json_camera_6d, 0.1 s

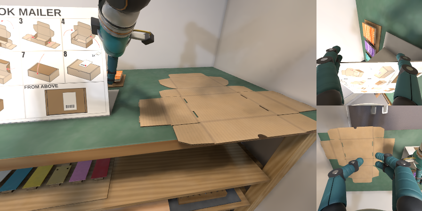R 132 -220 192, 0 86 50, -99 8 -14, 27, tips 0 -22 145, 12 22 146, -12 22 146. L -137 -146 352, -42 2 90, 0 100 -3, 126, tips 0 75 145, 12 -74 147, -12 -74 147. Base. Head -9 30. Camera 1050, 0 -87 -50
{"right": {"position": [0.132, -0.220, 0.192], "rotation": [0.164, 0.495, -0.853, -0.986, 0.084, -0.140], "gripper": 0.027, "thumb": [0.000, -0.022, 0.145], "index": [0.012, 0.022, 0.146], "middle": [-0.012, 0.022, 0.146]}, "left": {"position": [-0.137, -0.146, 0.352], "rotation": [0.905, 0.009, 0.425, 0.002, 1.000, -0.026], "gripper": 0.126, "thumb": [0.000, 0.075, 0.145], "index": [0.012, -0.074, 0.147], "middle": [-0.012, -0.074, 0.147]}, "base": [0.000, 0.000, 0.000], "head": [-0.165, 0.522]}

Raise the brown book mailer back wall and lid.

{"right": {"position": [0.132, -0.220, 0.192], "rotation": [0.164, 0.495, -0.853, -0.986, 0.085, -0.140], "gripper": 0.028, "thumb": [0.000, -0.023, 0.145], "index": [0.012, 0.022, 0.146], "middle": [-0.012, 0.022, 0.146]}, "left": {"position": [-0.151, -0.145, 0.351], "rotation": [0.905, 0.010, 0.425, 0.002, 1.000, -0.027], "gripper": 0.126, "thumb": [0.000, 0.075, 0.145], "index": [0.012, -0.074, 0.147], "middle": [-0.012, -0.074, 0.147]}, "base": [0.000, 0.000, 0.000], "head": [-0.163, 0.521]}
